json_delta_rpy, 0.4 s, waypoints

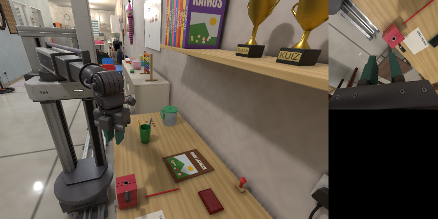R 590 284 269, 0 0 -100, 53 84 0, 26. Base. Camera 1027 298 576, -85 30 -43, 31 95 4

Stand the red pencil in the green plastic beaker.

{"arm": {"position": {"x": 32.5, "y": 100.5, "z": 0.0}, "rotation": {"roll": 0.1, "pitch": 0.2, "yaw": -28.2}}, "base": {"forward": -0.2, "left": 0.0, "turn_left": 0.0}}
